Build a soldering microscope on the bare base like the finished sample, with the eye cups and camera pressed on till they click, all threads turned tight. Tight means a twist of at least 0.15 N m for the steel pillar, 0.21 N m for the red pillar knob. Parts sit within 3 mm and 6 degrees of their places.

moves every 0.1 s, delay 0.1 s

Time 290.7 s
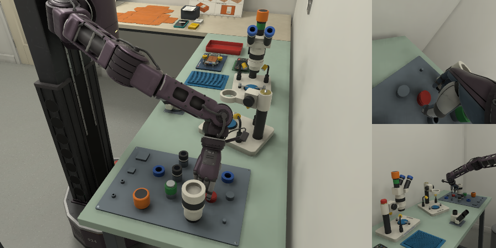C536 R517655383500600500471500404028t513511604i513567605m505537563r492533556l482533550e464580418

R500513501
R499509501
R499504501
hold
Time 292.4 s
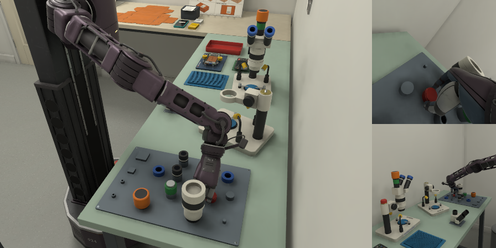C536 R517660383500600500471500404015t513520604i513558605m505537560r492533553l482533548e465585421

Rr500500498
Rm500500497r500500498l500500498
Rr500500498l500500498
R500498502
R500495502m500500498r500500498l500501498
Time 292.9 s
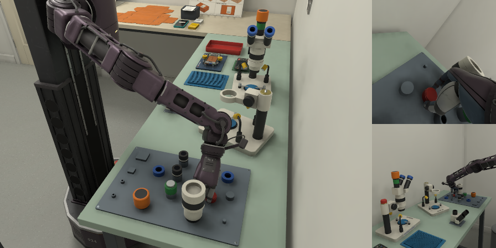C536 R517660383500600500471500404015t513520605i513558605m505537556r492533551l482533546e465585421

R500491501500499500500
R502484501500496500500
R505479503500492500500m500501498r500501499l500501499
R506478503500487500500e493479488
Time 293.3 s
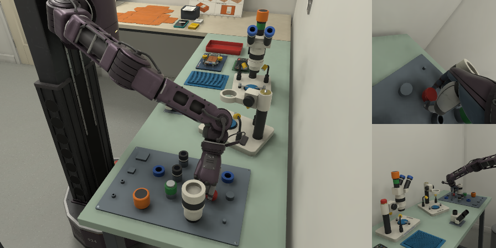C536 R518657383500600500474500404015t513520605i513558605m505537555r492533549l482534544e464582419

R506480504500484500500
R505483503500483500500
R504487503500482500500r500501499
R502489502500482500500
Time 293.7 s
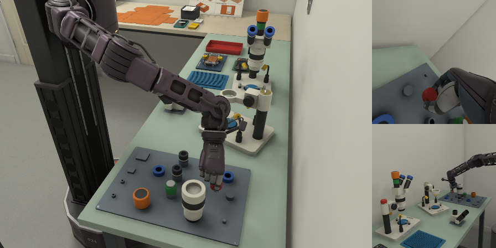C536 R521649384500600500495500400016t513520605i513558605m505538553r492534548l482535543e461574414

R501490502500482500500
R500491501500482500500
R499491501500482499500r499501499
R498492501500482499500
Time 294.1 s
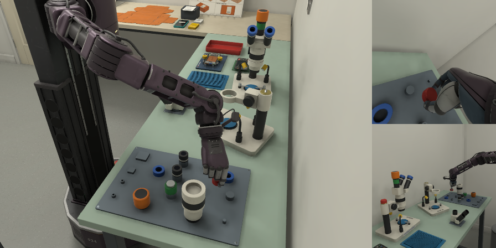C536 R521645384500600500522500402016t513520605i513558605m505538553r492535548l482535543e455570409

R497493501500482500500e487490491
R497494501500482500500e488491492
R498494501500482500500e486494492
R497494500500482500500e485497491
